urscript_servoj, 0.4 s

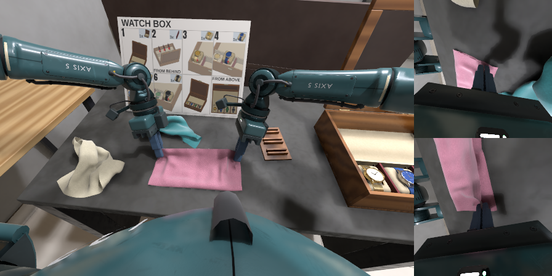R joints 92 25 -105 90 -63 76 -34, 404 -50 21, -37 19 -91, 93 8 -36, 2. L joints 107 40 -126 99 -53 70 132, 394 173 23, -37 -21 -91, 93 -4 -37, 2. Torso joints 255. Base. Head 6 49. Camera 107 8 430, 66 7 -75, 10 -100 0
servoj([1.6036, 0.4417, -1.8351, 1.5786, -1.0995, 1.3283, -0.5953]) # right
rq_move(251) # right
servoj([1.8736, 0.7065, -2.2072, 1.7323, -0.9337, 1.2164, 2.2964]) # left
rq_move(251) # left
set_torso([0.255])
set_base([0.000, 0.000, 0.0000])
set_head([0.0997, 0.8513])

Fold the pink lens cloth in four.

rq_move(219) # right
servoj([1.8695, 0.7035, -2.2056, 1.7238, -0.9262, 1.2240, 2.2913]) # left
rq_move(219) # left
set_head([0.1010, 0.8511])
